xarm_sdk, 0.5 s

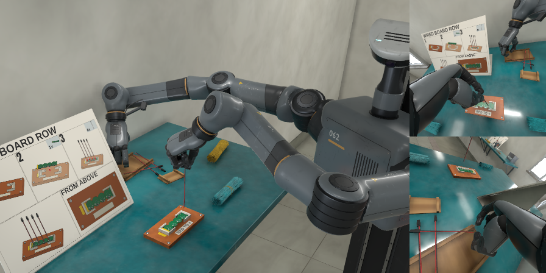R 528 -550 49, -11 -3 -99, 41 91 -7, 6, tips 17 30 108, 25 62 109, 6 44 75, -13 40 67. L 466 -239 188, -23 -20 -95, -87 48 11, 0, tips 17 -39 123, 24 -53 125, 6 -45 63, -14 -42 57. Camera 935 705 764, -44 -79 -42, -89 46 5
right.set_servo_cartesian([527.6, -549.7, 48.9, -175.9, -5.0, 155.6])
right.set_gripper_position(51)
right.move_thumb(17.5, 30.4, 107.8)
right.move_index(25.3, 61.7, 109.1)
right.move_middle(5.6, 43.8, 74.8)
right.move_ring(-13.1, 40.2, 66.6)
left.set_servo_cartesian([465.7, -239.1, 188.4, 173.2, -16.7, -116.9])
left.set_gripper_position(0)
left.move_thumb(16.9, -39.0, 123.5)
left.move_index(24.0, -53.4, 124.9)
left.move_middle(5.6, -44.9, 63.0)
left.move_ring(-13.5, -42.4, 56.9)

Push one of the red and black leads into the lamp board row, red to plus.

right.set_servo_cartesian([527.8, -549.8, 48.8, -175.9, -5.0, 155.6])
right.move_thumb(17.5, 30.5, 107.8)
right.move_index(25.2, 61.9, 109.1)
right.move_middle(5.6, 43.8, 74.6)
right.move_ring(-13.1, 40.2, 66.7)
left.set_servo_cartesian([460.4, -239.4, 162.0, 173.9, -16.5, -118.9])
left.move_thumb(20.1, -48.2, 120.5)
left.move_index(23.0, -43.4, 120.9)
left.move_middle(5.6, -45.0, 62.9)
left.move_ring(-13.4, -42.4, 56.8)
